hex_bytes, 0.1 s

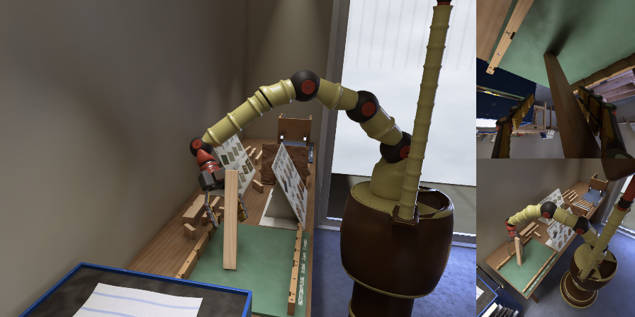R -17 527 1004, 38 73 -57, 84 -1 54, 92. Base. Camera 1506, 1 30 95, 100 -2 0

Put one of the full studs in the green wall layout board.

7D57DA8177D285A8224CA800800800
